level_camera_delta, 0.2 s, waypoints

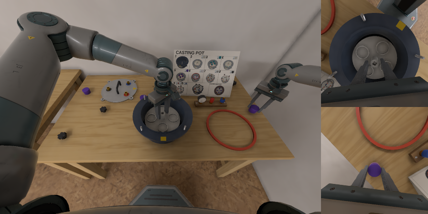R 587 562 475, 0 100 0, -69 0 73, 48. L 9 496 380, 0 100 0, -74 0 -67, 46. Base. Camera 604, 0 76 65, 100 0 0

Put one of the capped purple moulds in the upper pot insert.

R447457489500500500490 L484445523500496500530 B500500500
